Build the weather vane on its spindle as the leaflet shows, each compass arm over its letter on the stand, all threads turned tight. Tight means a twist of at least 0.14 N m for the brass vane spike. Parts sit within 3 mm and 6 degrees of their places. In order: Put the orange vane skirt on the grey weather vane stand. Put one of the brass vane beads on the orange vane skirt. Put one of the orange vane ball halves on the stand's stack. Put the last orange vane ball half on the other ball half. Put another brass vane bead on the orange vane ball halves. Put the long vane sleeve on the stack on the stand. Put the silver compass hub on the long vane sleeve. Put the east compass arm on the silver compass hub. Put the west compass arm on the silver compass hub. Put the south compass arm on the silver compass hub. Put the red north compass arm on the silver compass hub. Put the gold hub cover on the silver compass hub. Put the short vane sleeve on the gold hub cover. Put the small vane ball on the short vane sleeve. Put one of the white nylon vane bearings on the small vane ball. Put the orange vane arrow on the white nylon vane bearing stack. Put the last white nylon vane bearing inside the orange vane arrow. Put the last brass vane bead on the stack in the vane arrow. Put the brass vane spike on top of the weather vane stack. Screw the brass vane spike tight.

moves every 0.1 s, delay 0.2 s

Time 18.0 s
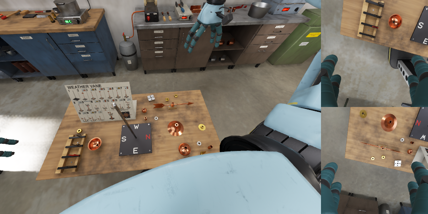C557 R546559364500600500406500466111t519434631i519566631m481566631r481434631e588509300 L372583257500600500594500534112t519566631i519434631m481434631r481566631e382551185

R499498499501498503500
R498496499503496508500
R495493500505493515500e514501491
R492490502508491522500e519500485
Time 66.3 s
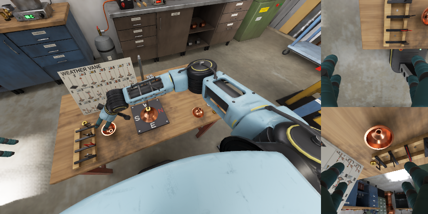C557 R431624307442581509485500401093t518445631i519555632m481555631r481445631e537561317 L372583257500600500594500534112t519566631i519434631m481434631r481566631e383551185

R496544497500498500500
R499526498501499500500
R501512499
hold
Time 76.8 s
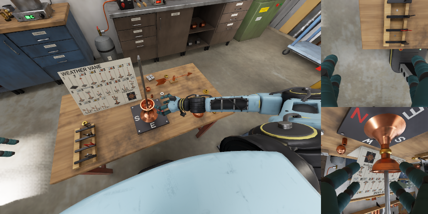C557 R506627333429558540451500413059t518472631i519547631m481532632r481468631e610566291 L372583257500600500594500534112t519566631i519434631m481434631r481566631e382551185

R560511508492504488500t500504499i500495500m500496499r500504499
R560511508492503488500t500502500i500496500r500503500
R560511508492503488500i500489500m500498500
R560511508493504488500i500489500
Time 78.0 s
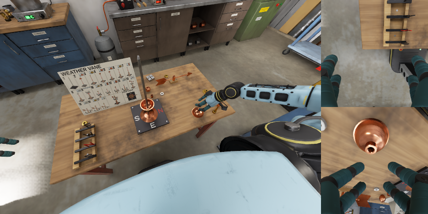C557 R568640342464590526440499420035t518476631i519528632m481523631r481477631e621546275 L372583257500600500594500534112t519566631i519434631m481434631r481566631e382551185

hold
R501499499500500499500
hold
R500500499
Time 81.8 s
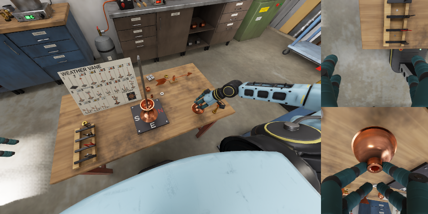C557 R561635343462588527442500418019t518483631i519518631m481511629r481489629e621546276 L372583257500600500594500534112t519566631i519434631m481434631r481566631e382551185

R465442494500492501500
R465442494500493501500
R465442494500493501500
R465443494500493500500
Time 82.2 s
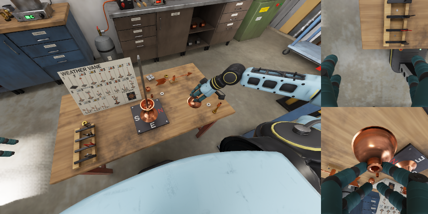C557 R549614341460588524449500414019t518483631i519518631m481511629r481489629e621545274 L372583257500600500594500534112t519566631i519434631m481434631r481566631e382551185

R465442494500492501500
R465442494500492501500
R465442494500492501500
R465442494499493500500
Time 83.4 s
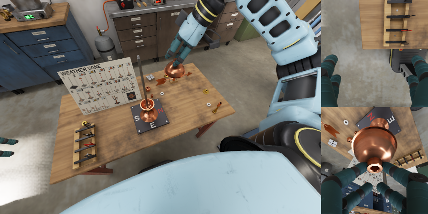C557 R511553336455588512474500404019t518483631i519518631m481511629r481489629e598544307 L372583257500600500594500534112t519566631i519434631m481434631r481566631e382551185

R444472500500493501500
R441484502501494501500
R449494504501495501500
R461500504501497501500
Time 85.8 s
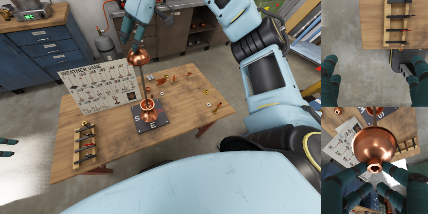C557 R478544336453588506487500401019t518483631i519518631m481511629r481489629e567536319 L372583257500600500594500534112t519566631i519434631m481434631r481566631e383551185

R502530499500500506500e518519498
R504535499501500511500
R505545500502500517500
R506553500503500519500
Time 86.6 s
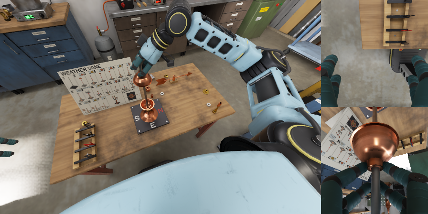C557 R479571337435576509487500401019t519483631i519518632m481511629r481489629e584555315 L372583257500600500594500534112t519566631i519434631m481434631r481566631e382551185

R502565499
R502564499
R502558499
R501551499
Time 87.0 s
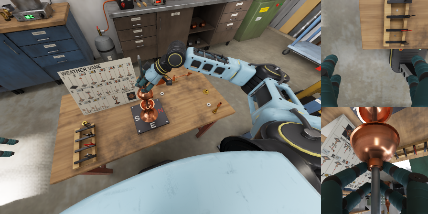C557 R479594337434575508487500401019t519483631i519518632m481511629r481489629e588563311 L372583257500600500594500534112t519566631i519434631m481434631r481566631e383551185

R501537499
R501523499t500503499i500492497
R502511499t500501500i500497499
Rt500499500i500501500m500501500r500499500
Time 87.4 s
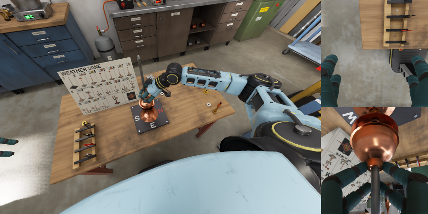C557 R479613336434575508487500401019t519483631i519518632m481511629r481489629e588570309 L372583257500600500594500534112t519566631i519434631m481434631r481566631e383551185

Rt500497500i500504500m500504500r500496500
R501500500500500501500t500495500i500506500m500506500r500494500
Rt500492500i500507500m500510502r500490502
Rt500495500i500504500m500509502r500491502
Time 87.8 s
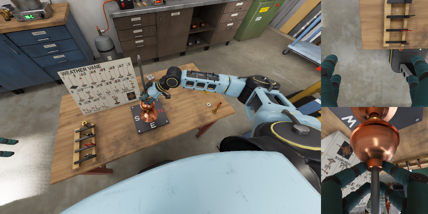C557 R479616336434575509487500401022t519482631i519520632m481512629r481488629e588571308 L372583257500600500594500534112t519566631i519434631m481434631r481566631e383551185

Rm500508502r500492502
hold
hold
R515493497i500499499r500498500
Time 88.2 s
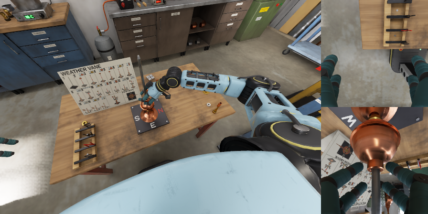C557 R479616337433574508487500401034t519475631i519525632m481521631r481479631e589571308 L372583257500600500594500534112t519566631i519434631m481434631r481566631e383551185

R530486496m500501500
R543480496500502500500
R549479497500504499500
R554481502500511498500
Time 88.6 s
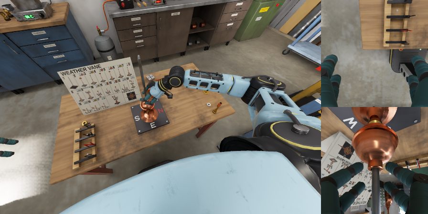C557 R483614336433574509487500401033t519475631i519525631m481524631r481476631e593569306 L372583257500600500594500534112t519566631i519434631m481434631r481566631e383551185

R558483508499517496500
R561485513498523496500
R562486515498525495500
R563486515497527495500
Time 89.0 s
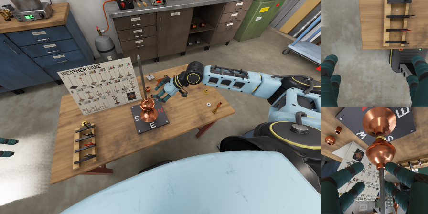C557 R502608337436575517475500403032t519475631i519524631m481524631r481475631e607561297 L372583257500600500594500534112t519566631i519434631m481434631r481566631e382551185

R563487515497527495500
R563487516497527496500
R563487516497527496500
R563486516496527496500
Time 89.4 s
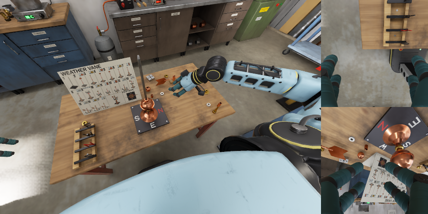C557 R524603343449579533446500416032t519475631i519524631m481524631r481475631e617550285 L372583257500600500594500534112t519566631i519434631m481434631r481566631e382551185

R563486516496527496500
R563487516496527496500e506488478
R561487516496526497500
R553489513496522498500
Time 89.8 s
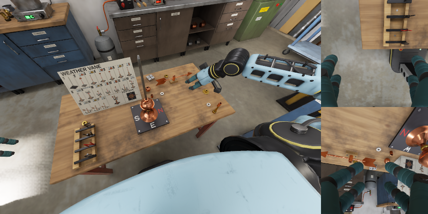C557 R546598349465583543422499438032t519475631i519524631m481524631r481475631e621542274 L372583257500600500594500534112t519566631i519434631m481434631r481566631e382551185

R542492510497518498500
R526495506498511498500
hold
hold
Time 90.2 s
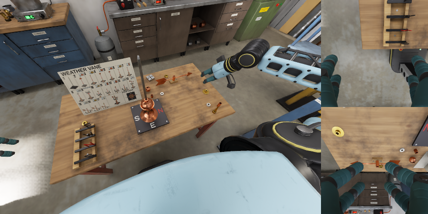C557 R566595355480586547408499462032t519475631i519524631m481524631r481475631e623539268 L372583258500600500594500534112t519566631i519434631m481434631r481566631e382551185

hold
hold
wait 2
R500499499
hold
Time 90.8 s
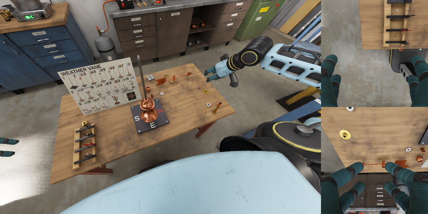C557 R569594355483587547406500466032t519475631i519524631m481524631r481475631e623539268 L372583257500600500594500534112t519566631i519434631m481434631r481566631e382551185

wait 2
R500500499 L502501501501499499500
L505503504502499496500
L509505508503497493500
L513507512504496490500
L517508516505494486500
L520508520506492483500
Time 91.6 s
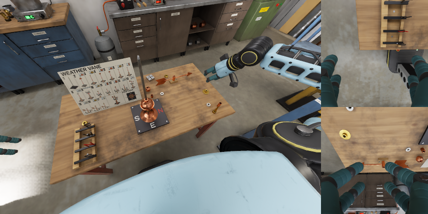C557 R568594355483587547406500466032t519475631i519524631m481524631r481475631e623539268 L373584259504600502593496536112t519566631i519434631m481434631r481566631e382550185

Re499500500 L524508524507489479500e498493505
L527508528507485476500e497493506
L529507533507481472500e496495508
L528504539507477468500e497497509
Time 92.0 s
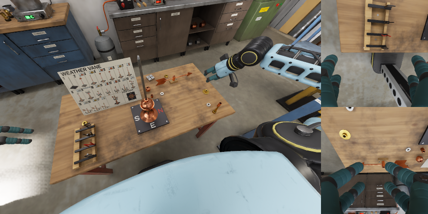C557 R568594355483587547406500466032t519475631i519524631m481524631r481475631e623539268 L380587266523597509587475543112t519566631i519434631m481434631r481566631e381549187

L525501543507472465500e497498510
L519499548505466462500
R500499499 L510499552502461459500
L498501555499455456500
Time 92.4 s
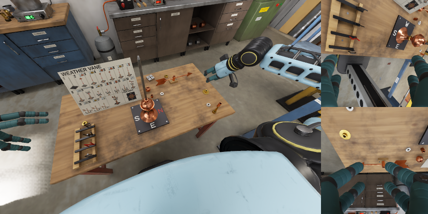C557 R568595355483587547406500466032t519475631i519524631m481524631r481475631e623539268 L391590280552581526558444560112t519566631i519434631m481434631r481566631e380548191

L483504560500450457500e497508512
L471501563506450468500e498507510
L465492562512453484500e499506508
L462481556516456496500e500502506
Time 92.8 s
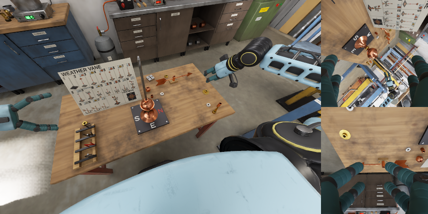C557 R568594355483587547406500466032t519475631i519524631m481524631r481475631e623539268 L392589301565550558488432572112t519566631i519434631m481434631r481566631e378549197

L459475547517456502500e500502505
L456473536516455503500
L453473524515454503500
L452475510513453502500
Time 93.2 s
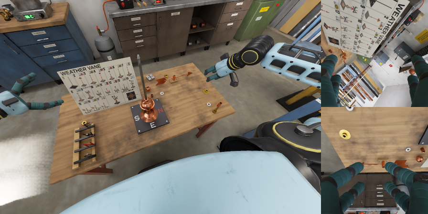C557 R568593355483587547406500466032t519475631i519524631m481524631r481475631e623539268 L378583323529530591446426541112t519566631i519434631m481434631r481566631e378549200

L452474497513453501500
L455477484511453501500
L459483471509453500500
Re501500501 L465487460507454500500e500507508
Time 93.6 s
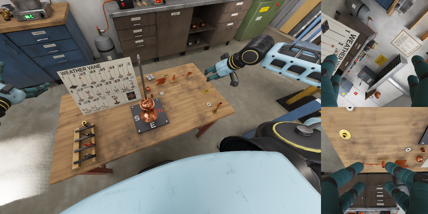C557 R568593355483587547406500466032t519475631i519524631m481524631r481475631e623539267 L360574329475515596438422495112t519566631i519434631m481434631r481566631e378550201

L471488451506454497500e500508509
L477487447510453487500e499505514
L478497449507457477500e498498512
L478520457494470470500
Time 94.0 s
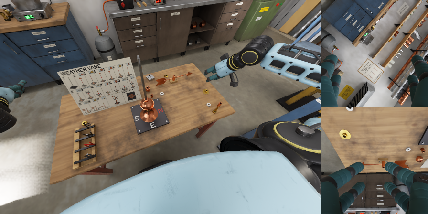C557 R568594355483587547406500466032t519475631i519524631m481524631r481475631e623540267 L345569316428507569451425456112t519566631i519434631m481434631r481566631e377552203

L481539465482486466500
L487545471479497465500
L496540475483503465500
L504532480488506467500
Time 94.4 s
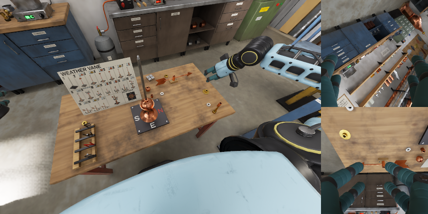C557 R568594355483587547406500466032t519475631i519524631m481524631r481475631e623540267 L337575300413535535450438440112t519566631i519434631m481434631r481566631e377551204

L510523485493508469500
L513515489497508471500
L514508492501508474500
L514502495503508477500
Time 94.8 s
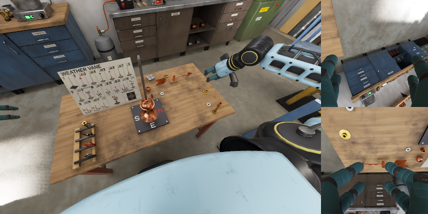C557 R568594355483587547406500466032t519475631i519524631m481524631r481475631e623540268 L337589292438572531424454453112t519566631i519434631m481434631r481566631e378549199

L513498497505507480500
L512495499506506483500
L510493500506505486500
L508492500506505489500
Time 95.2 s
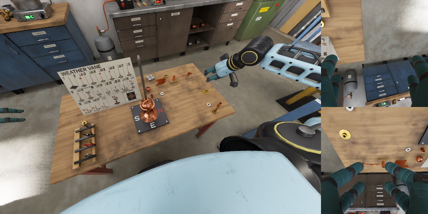C557 R568594355483587547406500466032t519475631i519524631m481524631r481475631e623540268 L343592291465586537410480461112t519566631i519434631m481434631r481566631e379547195

L506493500505504492500
L505495500504502494500
L503496500
hold
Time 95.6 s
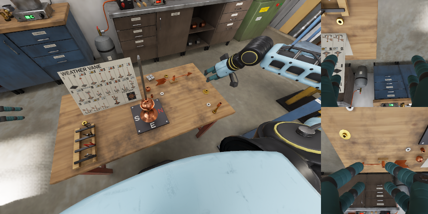C557 R568594355483587547406500466032t519475631i519524631m481524631r481475631e623540268 L346589291480587545406496465112t519566631i519434631m481434631r481566631e379546193

hold
hold
L506513506500505500500t500492500i500508500m500508500r500492500
L512528513499509499500t500488500i500512500m500512500r500488500
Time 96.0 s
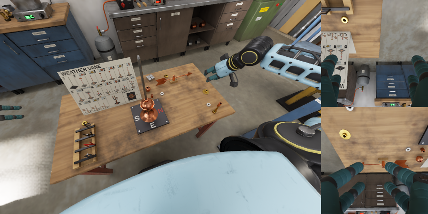C557 R568594355483587547406500466032t519475631i519524631m481524631r481475631e623540268 L347589291483587547406500466112t519566631i519434631m481434631r481566631e379546193

L517542521499513499500t500488500i500512500m500512500r500488500
L520549525499515500500t500489500i500511500m500511500r500489500
L523553526499516500500t500489500i500511500m500511500r500489500
L524554526499517500500t500489500i500511500m500511500r500489500
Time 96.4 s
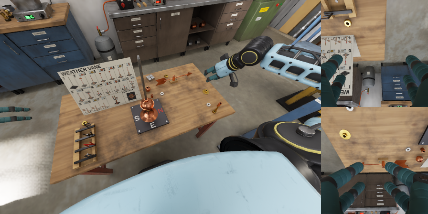C557 R568594355483587547406500466032t519475631i519524631m481524631r481475631e623540268 L350597296488587547403500474095t519555631i519444631m481444631r481556631e378548196

L524554526499517500500t500489500i500511500m500511500r500489500
L523553527499517500500t500489500i500511500m500511500r500489500e500520534
L523554527499516501500t500489500i500511500m500511500r500489500e502520537
L523553527499516501500t500490500i500511500m500511500r500489500
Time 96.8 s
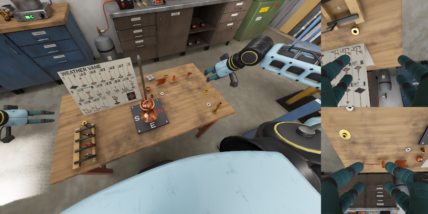C557 R568594355483587547406500466032t519475631i519524631m481524631r481475631e623540268 L359616305498588547400501495071t519543631i519456631m481456631r481544631e377554206

L524554526498516501500t500495500i500505500m500505500r500495500
L523552525498516501500t500497500i500505500m500505500r500495500
L520545522499514501500t500496499i500505499m500505499r500494499
L515534517500511501500t500489497i500516496m500516496r500484496
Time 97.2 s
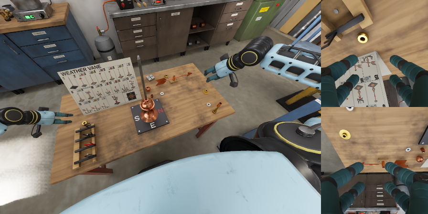C557 R568594355483587547406500466032t519475631i519524631m481524631r481475631e623540267 L367636315507589545401501515048t519531631i519467632m481467632r481533632e379562220

L509520510t500496499i500506499m500506499r500494499
L505508504t500503500i500499500m500499500r500502500
L502502500
Lt500504501
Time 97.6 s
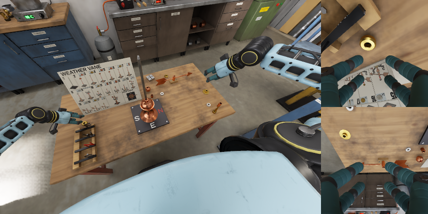C557 R568594355483587547406500466032t519475631i519524631m481524631r481475631e623540267 L373649322513590542404501530030t519523630i519477630m481477630r481523630e383570230

L500499499500500500500
hold
hold
hold
hold
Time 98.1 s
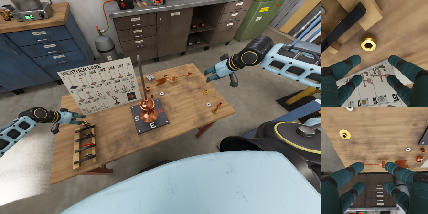C557 R568594355483587547406500466032t519475631i519524631m481524631r481475631e623540267 L373650322513590542405500530042t519529631i519471631m481471631r481529631e383570231

L499500499
hold
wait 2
L503506498508501498500
L506512496515501495500
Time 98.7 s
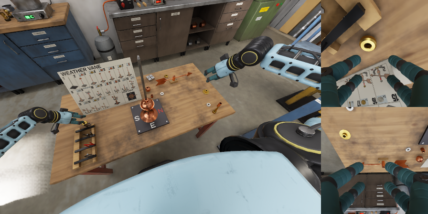C557 R568594355483587547406500466032t519475631i519524631m481524631r481475631e623540267 L373650322513590542405500530042t519529631i519471631m481471631r481529631e383570231

L507517494519500494500
L506518495519499494500r500499500
L504518497514499496500t500496499i500506499m500506499r500494499
L502517499508500498500t500499500i500500501m500500501r500500501
